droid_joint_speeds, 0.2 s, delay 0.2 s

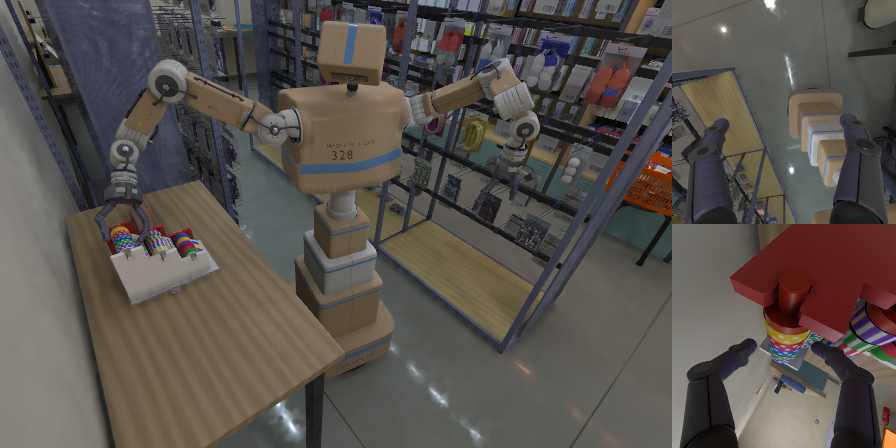R joints 20 127 -116 91 56 21 -13, 144 -736 170, 72 -18 -67, -22 86 -47, 64, tips 0 -40 146, 0 40 147. L joints 130 21 -126 76 -81 39 -134, 453 279 235, 0 0 -100, 0 -100 0, 126, tips 0 75 146, 0 -74 147. Torso joints 497. Base. Camera 1016 -545 772, -71 37 -60, 42 90 5

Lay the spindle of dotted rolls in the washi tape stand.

[-0.11, 0.34, 0.16, -0.19, 0.13, 0.32, 0.50, 0.49, 0.000, 0.000, 0.000, 0.000, 0.000, 0.000, 0.00, -0.01, 0.00, 0.00, 0.00, 0.00, 0.01, 0.00, 0.000, 0.000, 0.000, 0.000, 0.000, 0.000, 0.001, 0.000, 0.000, 0.00]
